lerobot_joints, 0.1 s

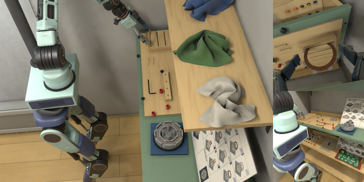R joints -87 45 -44 114 -8 11 68, 467 341 936, 59 -3 -81, 5 100 -1, 126. Torso joints 399. Base. Camera 412 -1011 2109, -2 63 -77, 99 -8 -9
{"j1.pos": -87.4, "j2.pos": 44.9, "j3.pos": -44.2, "j4.pos": 114.1, "j5.pos": -7.5, "j6.pos": 11.2, "j7.pos": 67.6, "grip.pos": 91, "t1.pos": 398.9, "forward.pos": 0.0, "left.pos": 0.0, "turn_left.pos": 0.0}

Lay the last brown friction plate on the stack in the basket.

{"j1.pos": -86.4, "j2.pos": 45.5, "j3.pos": -43.5, "j4.pos": 113.8, "j5.pos": -7.6, "j6.pos": 10.3, "j7.pos": 67.1, "grip.pos": 91, "t1.pos": 399.0, "forward.pos": 0.0, "left.pos": 0.0, "turn_left.pos": 0.0}
